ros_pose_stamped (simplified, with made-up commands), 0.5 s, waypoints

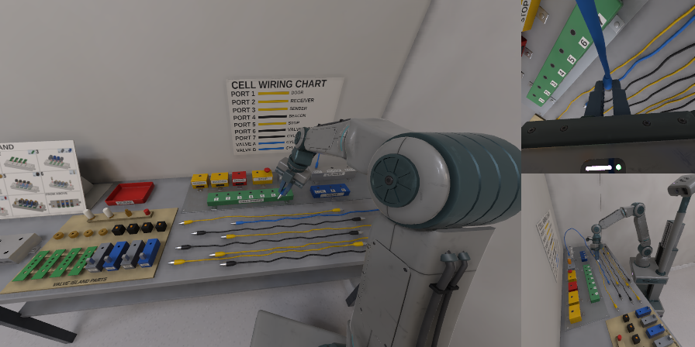R 499 208 125, -2 27 -96, -37 -90 -24, 11. Base. Head 14 37. Camera 8 172 579, 77 20 -61, 25 -97 0
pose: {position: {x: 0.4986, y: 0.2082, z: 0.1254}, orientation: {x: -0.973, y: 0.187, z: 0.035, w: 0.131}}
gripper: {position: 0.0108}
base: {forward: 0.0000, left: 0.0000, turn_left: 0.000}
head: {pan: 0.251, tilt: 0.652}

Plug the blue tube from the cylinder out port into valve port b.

pose: {position: {x: 0.5543, y: 0.0214, z: 0.1695}, orientation: {x: -0.977, y: 0.015, z: -0.188, w: 0.100}}
gripper: {position: 0.0000}
base: {forward: -0.0001, left: 0.0000, turn_left: 0.000}
head: {pan: 0.250, tilt: 0.653}
